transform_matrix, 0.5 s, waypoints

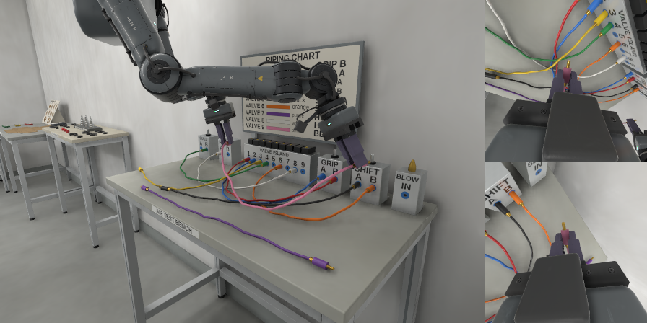R 624 -451 159, 39 -27 -88, 18 -91 37, 13. L 328 -109 154, 23 -5 -97, 94 -26 23, 14. Base. Camera 311 -1080 344, 7 96 -26, 100 -8 -3
right matrix: 0.902 0.184 0.391 0.624 0.305 -0.912 -0.273 -0.451 0.307 0.365 -0.879 0.159; gripper: 0.013
left matrix: 0.266 0.937 0.226 0.328 0.964 -0.262 -0.050 -0.109 0.012 0.232 -0.973 0.154; gripper: 0.014
base: 0.000 0.000 0.000

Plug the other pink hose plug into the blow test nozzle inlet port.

right matrix: 0.689 0.528 0.496 0.726 0.693 -0.679 -0.240 -0.448 0.210 0.509 -0.835 0.203; gripper: 0.000
left matrix: 0.626 0.625 0.467 0.503 0.758 -0.628 -0.176 -0.190 0.183 0.465 -0.866 0.201; gripper: 0.000
